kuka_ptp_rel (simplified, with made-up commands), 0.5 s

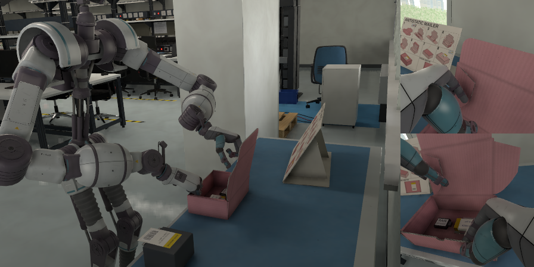R joints 48 53 -76 115 24 -35 94, 523 -46 63, -11 63 -77, 99 1 -13, 0, tips 23 49 153, 26 65 154, 9 56 79. L joints 60 40 -80 117 4 -83 138, 651 61 160, 44 -41 -80, -68 -73 0, 25, tips 21 -28 153, 21 -93 155, 9 -54 92. Torso joints 547. Base. Camera 1155 -1194 714, -44 85 -30, 90 44 -6

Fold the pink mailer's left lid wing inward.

R: PTP_REL {A1 -0.01, A2 -0.01, A3 -0.03, A4 -0.07, A5 0.04, A6 0.07, A7 -0.02}
L: PTP_REL {A1 -3.77, A2 8.54, A3 -2.12, A4 9.29, A5 -3.96, A6 -0.33, A7 3.38}
L: GRIP(16.7)
L: SET_thumb({thumb_x -0.2, thumb_y -4.1, thumb_z 0.3})
L: SET_index({index_x 1.8, index_y 10.1, index_z -0.7})
